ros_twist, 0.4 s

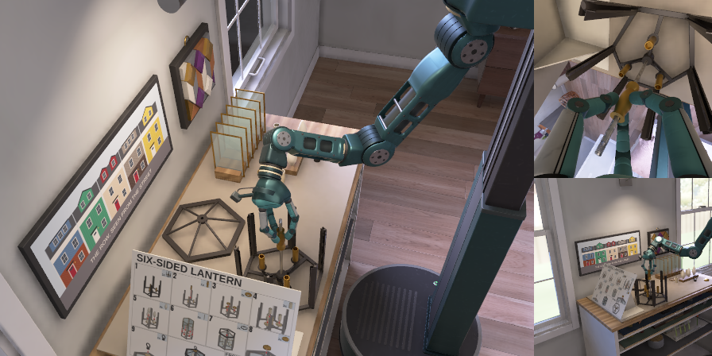R 425 336 1045, -29 34 -90, -37 -90 -22, 19, tips 0 -16 153, 17 10 151, -16 9 154. Base. Camera 180 1146 2116, 22 -66 -71, -96 -29 -3

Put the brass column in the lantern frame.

twist: {linear: {x: -0.001, y: 0.001, z: -0.157}, angular: {x: 0.05, y: 0.05, z: 0.00}}
gripper: {position: 0.005}
thumb: {thumb_x: 0.000, thumb_y: 0.002, thumb_z: -0.001}
index: {index_x: 0.000, index_y: 0.000, index_z: 0.000}
middle: {middle_x: 0.000, middle_y: 0.000, middle_z: 0.000}
cmd_vel: {linear: {x: 0.000, y: 0.000}, angular: {z: 0.000}}
